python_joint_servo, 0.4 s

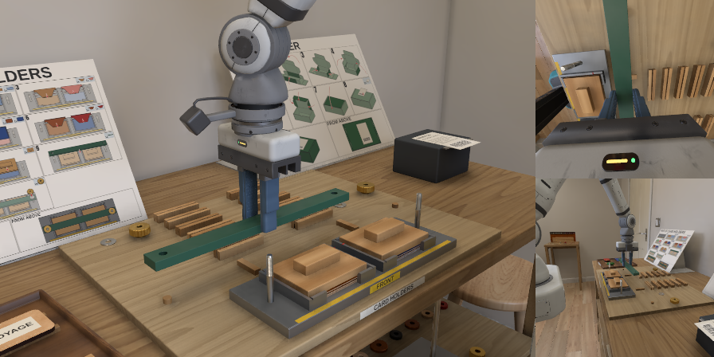R joints -17 31 115 0 34 -61, 515 142 910, 0 0 -100, 98 -21 0, 28. Torso joints 524. Base. Camera 101 644 1191, 59 -74 -33, -79 -62 -2
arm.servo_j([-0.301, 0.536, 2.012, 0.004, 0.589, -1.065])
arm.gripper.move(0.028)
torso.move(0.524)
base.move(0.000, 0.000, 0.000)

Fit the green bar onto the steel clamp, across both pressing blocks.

arm.servo_j([-0.233, 0.323, 2.284, -0.001, 0.538, -1.129])
arm.gripper.move(0.017)
